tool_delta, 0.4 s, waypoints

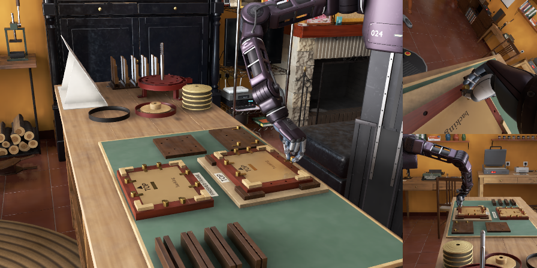R 273 492 1135, 1 100 0, 76 0 -65, 7, tips 13 27 105, 20 47 105, 6 46 105, -9 35 49, -18 35 45. Base. Camera 568, 1 35 94, 100 -2 0

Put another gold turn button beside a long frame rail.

R499503504500500500493t501508497i499496498m500495498r500500500l500500500 B500500500
